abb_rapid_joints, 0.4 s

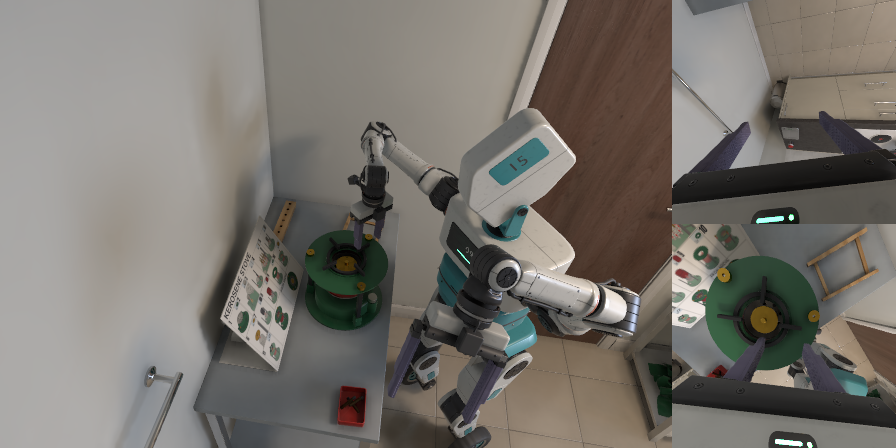R joints 121 73 -95 133 114 -101 -37, 300 -280 300, 1 0 -100, -99 -17 -1, 70. L joints 156 26 -132 60 -66 93 -108, 551 342 618, 48 28 -83, -76 60 -24, 128. Torso joints 390. Base. Camera 878 569 1398, -33 -62 -71, -90 44 4
T_ROB_R: MoveAbsJ [120.7,72.7,-94.6,132.9,113.6,-101.3,-37.4], vmax, fine, tool0;
T_ROB_R: g_MoveTo 69.8;
T_ROB_L: MoveAbsJ [155.7,25.8,-131.7,59.9,-66.3,93.4,-107.8], vmax, fine, tool0;
T_ROB_L: g_MoveTo 128.0;
Set_torso [389.6];
Set_base [0.0,0.0,0.0];

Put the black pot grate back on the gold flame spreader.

T_ROB_R: MoveAbsJ [124.5,90.9,-89.1,140.6,118.5,-112.1,-44.4], vmax, fine, tool0;
T_ROB_R: g_MoveTo 69.6;
Set_base [-0.1,0.0,0.0];
